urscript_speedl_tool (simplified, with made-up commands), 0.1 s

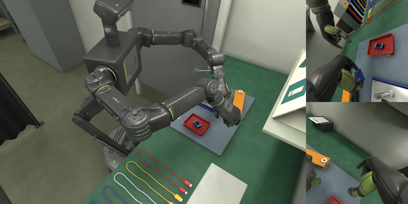R 295 665 524, 9 98 18, 86 1 -50, 45, tips 15 5 124, 15 88 126, 6 44 74, -10 40 66, -22 39 59. L 305 716 671, 21 98 -4, 0 4 100, 22, tips 15 -20 124, 15 -70 125, 6 -45 63, -10 -42 56, -22 -42 51. Base. Camera 804, -3 72 70, 100 4 0

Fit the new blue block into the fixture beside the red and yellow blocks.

right: speedl(in_tool([0.095, 0.024, 0.066, 0.00, 0.21, -0.09]), a=5)
right: rq_move(134)
right: set_thumb([0.000, 0.000, 0.000])
right: set_index([0.000, 0.000, 0.000])
right: set_middle([0.000, 0.000, 0.000])
right: set_ring([0.000, 0.000, 0.000])
right: set_little([0.000, 0.000, 0.000])
left: speedl(in_tool([-0.011, 0.105, -0.007, -0.09, 0.03, -0.67]), a=5)
left: rq_move(236)
left: set_thumb([0.000, 0.000, 0.000])
left: set_index([0.000, 0.000, 0.000])
left: set_middle([0.000, 0.000, 0.000])
left: set_ring([0.000, 0.000, 0.000])
left: set_little([0.000, 0.000, 0.000])
set_base([0.000, 0.000, 0.00])
